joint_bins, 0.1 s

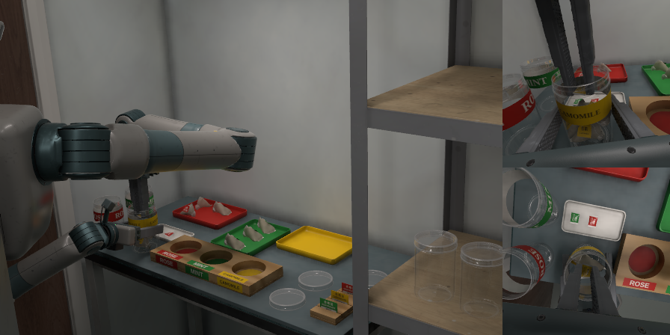R joints 72 41 -76 113 78 -97 101, 551 -196 122, 0 0 -100, -52 -85 0, 17. L joints 12 -5 -60 103 -42 -56 -132, 562 -202 72, 90 -34 -27, -36 -93 0, 79. Torso joints 777. Base. Camera -1295 -773 871, 94 13 -32, 12 -99 -6

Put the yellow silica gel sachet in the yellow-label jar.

128 128 128 128 128 128 128 30 128 128 128 128 128 128 128 129 128 128 128 128
